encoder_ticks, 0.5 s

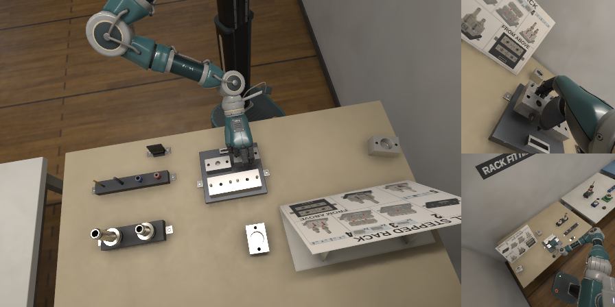R joints -15 64 -35 117 -26 -63 106, 394 -352 80, 30 -16 -94, 82 -46 34, 36, tips 14 20 124, 23 71 125, 6 71 125, -10 43 56, -22 42 51. Torso joints 894. Base. Camera 630 -553 869, -32 20 -93, 63 78 -5
1873,2780,1652,3374,1756,1333,3250,36,14,20,124,23,71,125,6,71,125,-10,43,56,-22,42,51,894,0,0,2048

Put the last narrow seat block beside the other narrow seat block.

1872,2780,1652,3368,1761,1340,3250,21,18,54,113,22,54,121,6,56,119,-10,43,56,-21,42,51,894,0,0,2048
